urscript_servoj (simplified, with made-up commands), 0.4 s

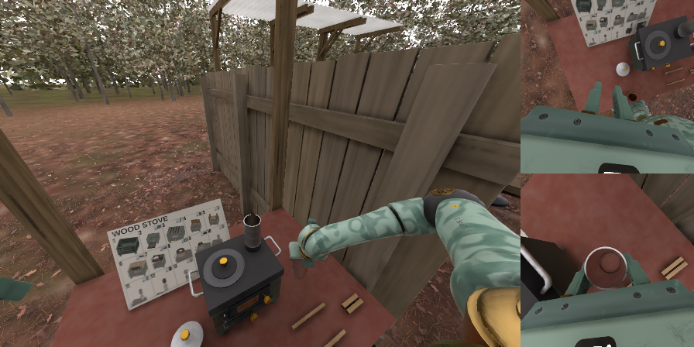R joints 75 68 -109 117 57 -74 121, 411 -375 175, 36 -22 -91, -50 -86 0, 58. L joints 112 58 -84 127 130 -104 75, 402 197 502, 30 -16 -94, -48 -88 0, 22. Torso joints 408. Base. Head -29 29. Camera 123 -44 752, 77 -42 -48, -48 -88 0
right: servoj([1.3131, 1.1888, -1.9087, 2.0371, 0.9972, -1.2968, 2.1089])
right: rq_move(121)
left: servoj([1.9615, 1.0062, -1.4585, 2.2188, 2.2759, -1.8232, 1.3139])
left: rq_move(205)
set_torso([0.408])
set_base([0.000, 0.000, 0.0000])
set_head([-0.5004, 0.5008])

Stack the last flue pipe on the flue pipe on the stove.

right: servoj([1.5656, 1.3125, -1.8581, 2.2196, 1.3207, -1.5290, 2.0472])
right: rq_move(145)
left: servoj([1.9587, 1.0074, -1.4589, 2.2200, 2.2726, -1.8214, 1.3130])
set_torso([0.409])
set_head([-0.5023, 0.5036])
